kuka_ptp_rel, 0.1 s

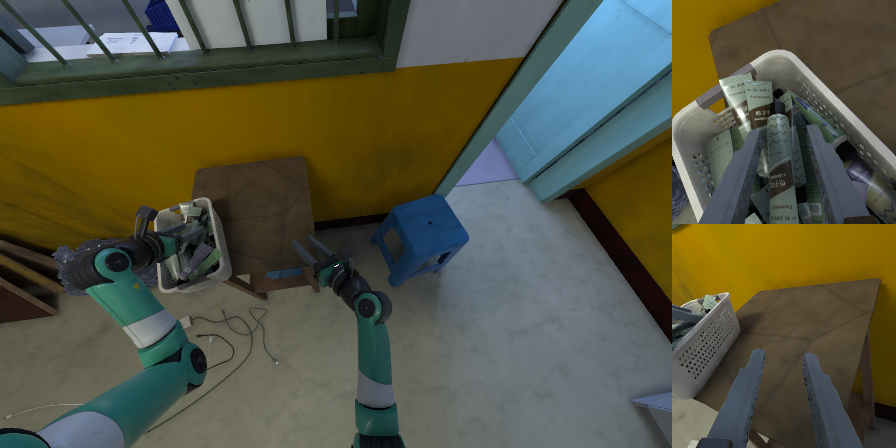R joints -30 23 77 59 -52 143, 393 219 120, 24 92 -30, 85 -35 -40, 34. L joints 61 7 126 -161 96 -31, 267 512 108, 57 34 -75, 40 -91 -11, 40. Torso joints 173. Base. Camera 253 32 670, 38 23 -90, 52 -85 0

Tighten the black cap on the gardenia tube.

L: PTP_REL {A1 0.01, A2 1.58, A3 1.43, A4 0.19, A5 2.83, A6 1.02}
